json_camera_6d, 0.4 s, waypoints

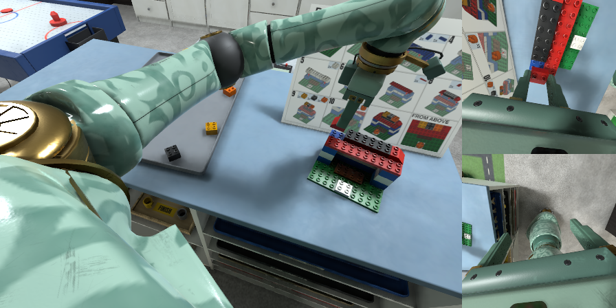R 359 243 -7, 0 63 78, 2 78 -63, 110. L 254 -81 472, -1 63 78, -55 64 -53, 30. Base. Head 50 51. Camera 443, 0 -63 -78
{"right": {"position": [0.359, 0.243, -0.007], "rotation": [1.000, -0.019, 0.014, 0.023, 0.779, -0.627], "gripper": 0.110}, "left": {"position": [0.254, -0.081, 0.472], "rotation": [0.832, 0.435, -0.344, -0.554, 0.644, -0.527], "gripper": 0.030}, "base": [0.000, 0.000, 0.000], "head": [0.866, 0.892]}

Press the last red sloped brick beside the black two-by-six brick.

{"right": {"position": [0.359, 0.243, -0.007], "rotation": [1.000, -0.018, 0.014, 0.023, 0.779, -0.627], "gripper": 0.110}, "left": {"position": [0.261, -0.080, 0.476], "rotation": [0.833, 0.430, -0.349, -0.554, 0.648, -0.523], "gripper": 0.000}, "base": [0.000, 0.000, 0.000], "head": [0.865, 0.893]}
